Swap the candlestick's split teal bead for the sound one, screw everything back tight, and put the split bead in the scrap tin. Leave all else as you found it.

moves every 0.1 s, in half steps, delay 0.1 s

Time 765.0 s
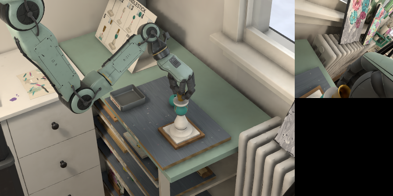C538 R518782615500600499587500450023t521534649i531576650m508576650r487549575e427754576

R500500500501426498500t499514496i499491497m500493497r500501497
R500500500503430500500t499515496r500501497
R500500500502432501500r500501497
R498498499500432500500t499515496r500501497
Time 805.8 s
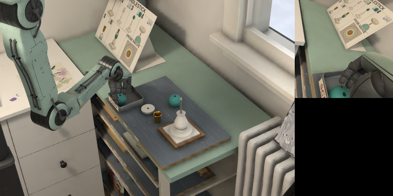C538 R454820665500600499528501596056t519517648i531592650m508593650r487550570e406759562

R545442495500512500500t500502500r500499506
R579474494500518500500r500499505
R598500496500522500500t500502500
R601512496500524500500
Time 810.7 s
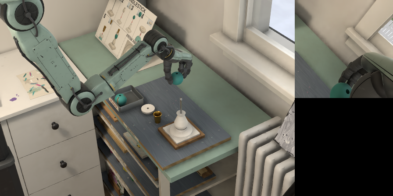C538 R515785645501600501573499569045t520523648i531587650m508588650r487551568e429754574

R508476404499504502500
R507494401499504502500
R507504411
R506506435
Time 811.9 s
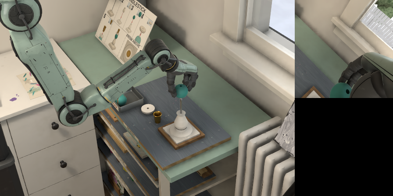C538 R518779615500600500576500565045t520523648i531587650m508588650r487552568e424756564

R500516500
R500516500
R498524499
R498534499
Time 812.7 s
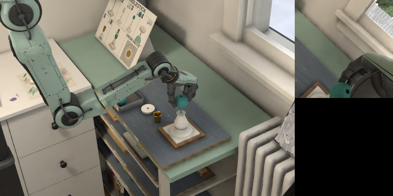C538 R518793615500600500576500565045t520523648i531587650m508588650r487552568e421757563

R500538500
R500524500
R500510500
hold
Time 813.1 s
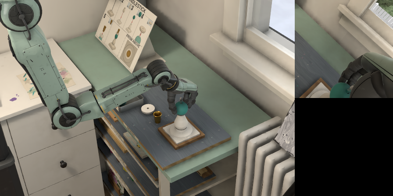C538 R518800615500600500576500565045t520523648i531587650m508588650r487552568e419757562

hold
Rt500506499i500497499m500497499
R500500500502502501500t500499500i500499500m500499500
R500500500502504501500i500501500m500501500
R500500500500504500500
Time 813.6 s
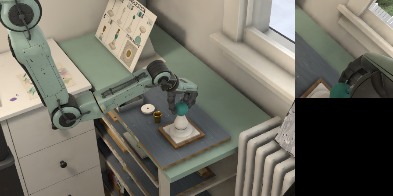C538 R518800615500600500576500565047t520521648i531588650m508588650r487552568e419757562

Rt501500500i500502500m500502500
R500494500500502500500t500499500
R500478500t500495500i500505500m500505500r500500501
R500456500t499492500i500508500m500509500r500498505
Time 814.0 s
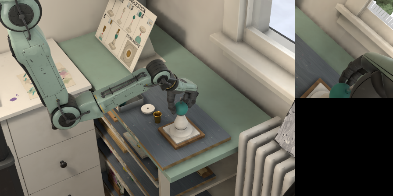C538 R518799615500600500577500563050t520521648i531590650m508590650r487552568e419757562

R501432498t499491500i499510500m500510500r500497508
R498418503t500495500r500497508
R475436528499496502500r500499506
R452464557499492502500i500501500r500500504
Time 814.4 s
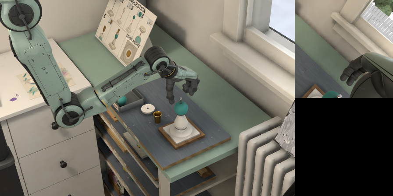C538 R517784616501600500577499563069t519512648i531600650m508600650r487549576e421757563

R440486572500488500500r500500502
R434502576500486500500
R437524573500488500500
R443542565502490501500
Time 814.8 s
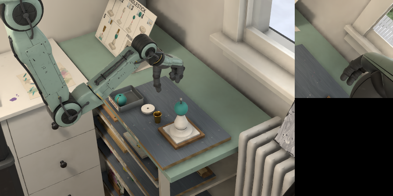C538 R504782631501600500572500570070t520512648i531600650m508601650r487549579e418757565

R451562555502490501500r500500501
R458576549502492501500
R462584544502494501500
R464586538502494501500
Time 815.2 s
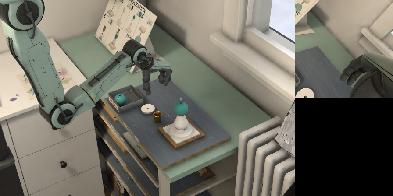C538 R493796644500600499567500574070t520512648i531600650m508601650r487549580e413758565

R466586537503494500500
R470580535501494498500
R476562527
R485542519503498500500
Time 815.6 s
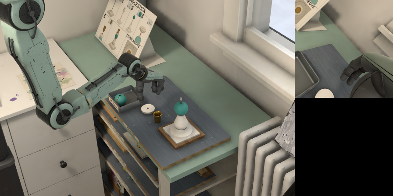C538 R487812651500600499564501577070t520512648i531600650m508601650r487549580e410758564

R493524509
hold
hold
hold
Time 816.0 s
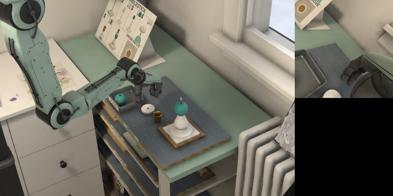C538 R485818653500600500563500578070t520512648i531600650m508601650r487549580e410758564

R500500500
R500502500
R500514500
R501528498
R500538497
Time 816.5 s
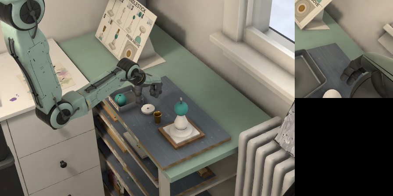C538 R485819653500600500563500578070t520512648i531600650m508601650r487549580e410758564

R501540498
R501538498
R500530500
R498518499
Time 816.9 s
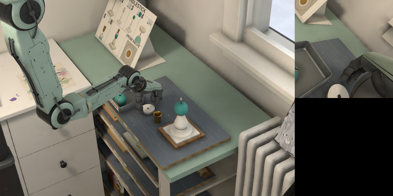C538 R485828653500600500563500578070t520512648i531600650m508601650r487549580e411758565

hold
hold
hold
hold
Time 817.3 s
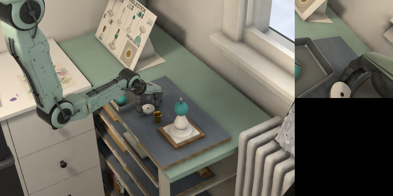C538 R485830653500600500563500578070t520512648i531600650m508601650r487549580e411758565

Rt500504500i500496500m500496500
Rt500508500i500493500m500493500
Rt500511500i500490500m500490500
Rt500511500i500489500m500489500
Rt500501500i500499500m500499500r500500499
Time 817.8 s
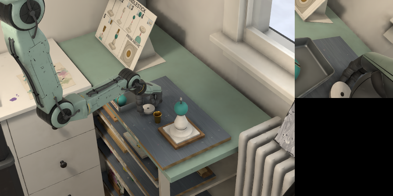C538 R485830653500600500563500578053t520520649i531592650m508593650r487549580e411758565

Rt500505500i500499500m500499499r500500498
Rt500510498i499497499m500497498r500500496
Rt501512498i499495499
R500488500t501513498i499492499m500493499r500500496
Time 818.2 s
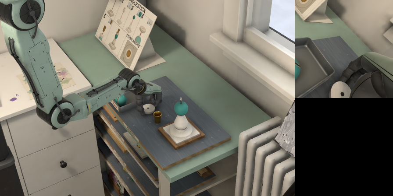C538 R485830653500600500563500578051t520522648i531592650m508592649r487549577e411758565

R500466500r500500497
R504440495r500500497
R510416487r500501497
R520406478
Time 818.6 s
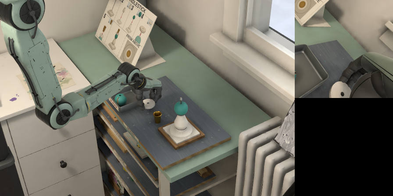C538 R485823652500600500563499578050t520522648i531591650m508591650r487549574e410758564

R529406467r500501497
R536408462
R537408460r500501497
R541410456
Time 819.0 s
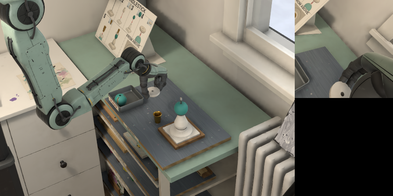C538 R491802646501600501563499578050t520522648i531591650m508591650r487550570e411758563

R544414451
R551430443r500501499
R562452432
R566474424
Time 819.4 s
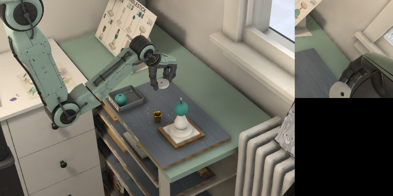C538 R500784635501600501563499578050t520522648i531591650m508591650r487551568e417757565

R568492424
R559504432
R544504448
R527502470
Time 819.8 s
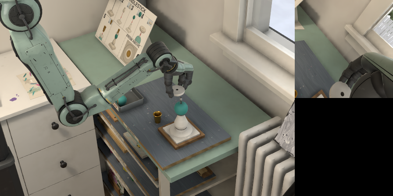C538 R514782619500600501563499578050t520522648i531591650m508591650r487552568e424756564

R512500489
hold
hold
R498508499
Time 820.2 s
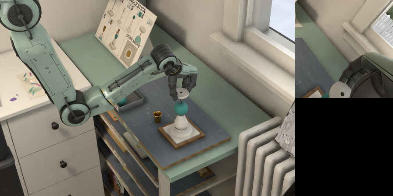C538 R518782615500600500563500578050t520522648i531591650m508591650r487552568e427756564

R500514497
R500516497
R501514498
R500520500
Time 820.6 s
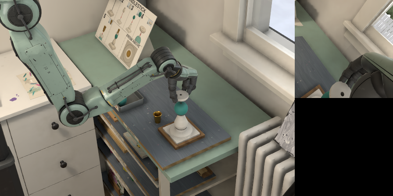C538 R518785615500600500563500578050t520522648i531591650m508591650r487552568e426756564

R500526500
R500526500
R500520500
R498512499
